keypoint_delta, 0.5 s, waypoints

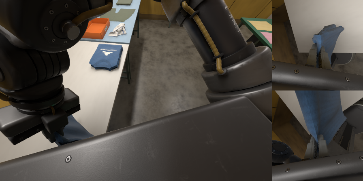R -212 265 18, -29 86 -41, 50 50 71, 7. L -385 264 141, -29 86 -41, 50 50 71, 7. Base. Head -15 60. Camera 1491, 0 87 50, 100 0 0

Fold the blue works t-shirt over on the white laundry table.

R501499499502503503497498497 L501499499497498497502503503 B560492341
